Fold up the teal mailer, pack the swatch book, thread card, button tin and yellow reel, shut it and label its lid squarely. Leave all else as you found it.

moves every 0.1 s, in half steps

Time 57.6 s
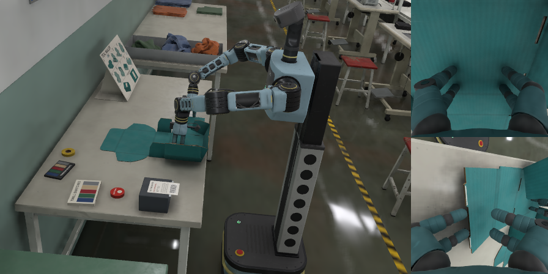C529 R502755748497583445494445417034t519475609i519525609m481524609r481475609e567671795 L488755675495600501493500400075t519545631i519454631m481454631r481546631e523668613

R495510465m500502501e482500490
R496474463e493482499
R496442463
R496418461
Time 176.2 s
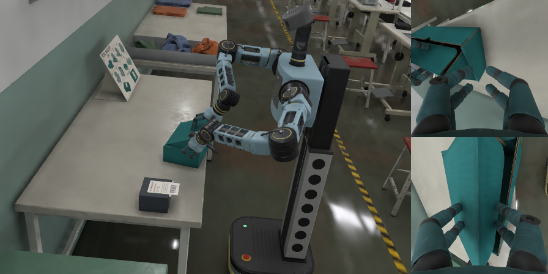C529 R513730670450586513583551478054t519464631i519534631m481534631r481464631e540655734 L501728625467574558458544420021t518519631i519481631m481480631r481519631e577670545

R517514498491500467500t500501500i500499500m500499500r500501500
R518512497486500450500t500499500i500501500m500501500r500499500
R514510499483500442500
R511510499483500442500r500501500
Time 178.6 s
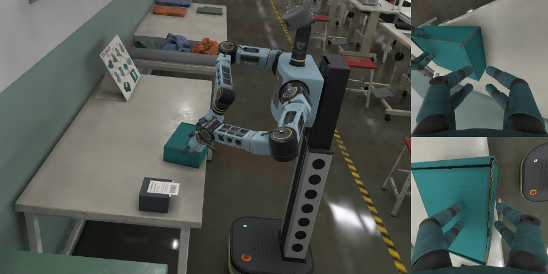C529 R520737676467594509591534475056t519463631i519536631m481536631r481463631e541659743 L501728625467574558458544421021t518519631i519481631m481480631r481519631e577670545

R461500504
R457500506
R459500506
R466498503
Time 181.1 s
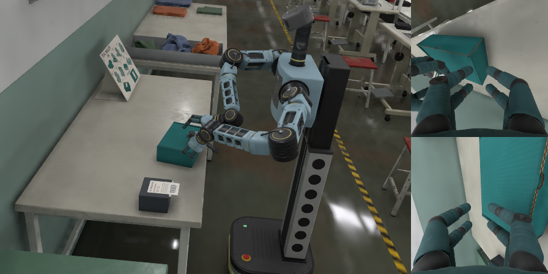C529 R499722656416547529544588485028t519478631i519522631m481522631r481478631e543656706 L501728625467574558458544421021t518519631i519481631m481480631r481519631e577670545

B501506505
B501517513
B502529521
B502539529
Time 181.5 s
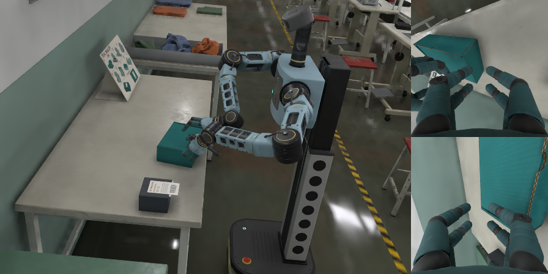C529 R498722647416547525545588486029t519478631i519522631m481522631r481478631e541656696 L502728616465574557461544419021t518519631i519481631m481480631r481519631e581670538

B503547535
B503552539
B503555541
B502555542
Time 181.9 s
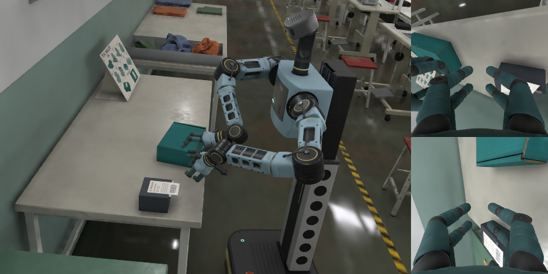C529 R499722610413547516546588492029t519478631i519522631m481522631r481478631e536656666 L506728580459574553470544415021t518519631i519481631m481480631r481519631e593670512

B502552539
B502546535
B502538529
B502527521
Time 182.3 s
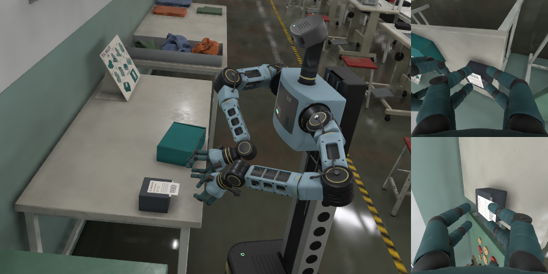C529 R504722577412547507547588497029t519478631i519522631m481522631r481478631e534655637 L514728547453574549480544413021t518519631i519481631m481480631r481519631e608670490

B501516512
hold
hold
hold
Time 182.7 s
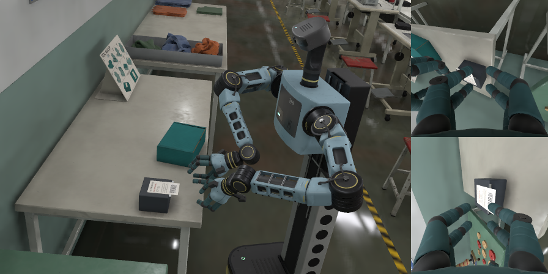C529 R505722571412547505547588498029t519478631i519522631m481522631r481478631e534655631 L516728542452574547481544412022t518519631i519481631m481480631r481519631e611670486

hold
hold
hold
hold
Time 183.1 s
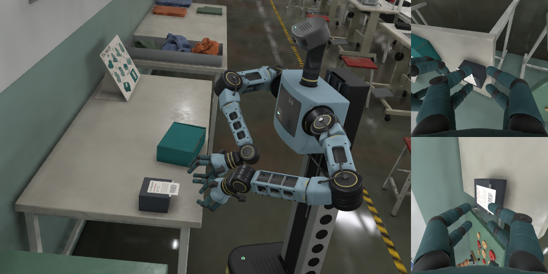C529 R505722571412547505547588498029t519478631i519522631m481522631r481478631e534656631 L516728542452574547481544412022t518519631i519481631m481480631r481519631e611670486

hold
R493522502500500510500t500503500i500497500m500497500r500502500
R483548499500500518500t500503499i500495499m500496499r500505499e511560483 Le500502500
R471574494502500530500t500504500i500495500m500496500r500504500e521598478
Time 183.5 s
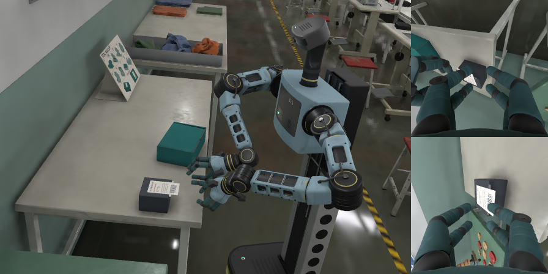C529 R504725571410543505543590498025t519480631i519520631m481520631r481480631e535659629 L516728542452574547481544412021t518519631i519481631m481480631r481519631e611670486

R463586495502500533500t500504500i500495500m500496500r500504500e526618487
R454574499500498528500m500496501r500503501e525604495
R451554504499498520500t500503499i500494498m500494498r500506498e520574501
R457532506500498513500t500509497i500485495m500486495r500515495
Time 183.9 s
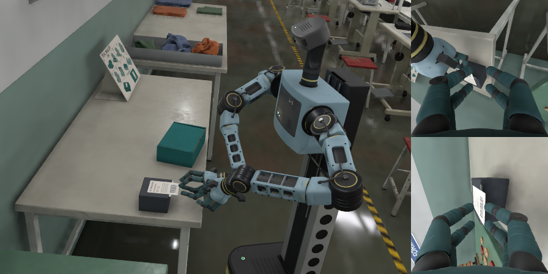C529 R496738570404527506527596498016t519484631i519515631m481516631r481484631e539677628 L516728542452574547481544412022t518519631i519481631m481480631r481519631e611670486

R468520505t500502500i500496499m500496499r500504499
R482510503t500505499i500493498m500493498r500507498
Rt500496502i500508503m500507503r500493503
R497500503
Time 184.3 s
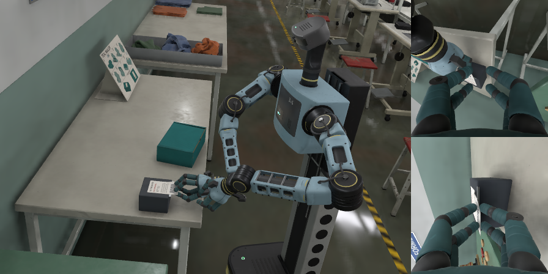C529 R492740570403524505524597499003t519488630i519508628m481508628r481492629e540680628 L516728542452574547481544412022t518519631i519481631m481480631r481519631e611670486

Rt500502501i500500502m500500502r500500502
Ri500497501m500497501r500503501
hold
Rt500504500i500495500m500496500r500505500
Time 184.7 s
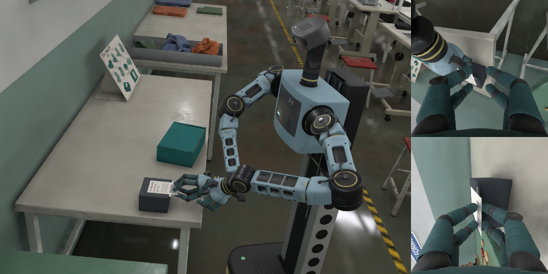C529 R491740570403524505524597499004t519490631i519510631m481510631r481490631e540680628 L516728542452574547481544412022t518519631i519481631m481480631r481519631e611670486

Rt500504500i500495500m500495500r500505500
Rt500504500r500505500
Rt500500499i500499500m500499500r500501500
Rt500505497i500491495m500492496r500510495
